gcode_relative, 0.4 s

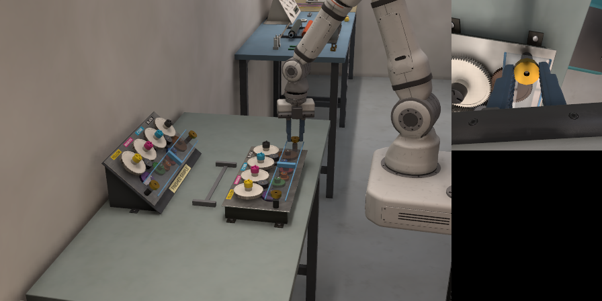R 412 -83 95, 0 0 -100, -96 -29 0, 27. Base. Camera 105 1619 823, 28 -87 -41, -96 -29 -3

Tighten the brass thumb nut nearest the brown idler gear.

G91 G1 X0.4 Y0.2 Z-0.1 A0.1 B-0.3 C-46.1 S0.0
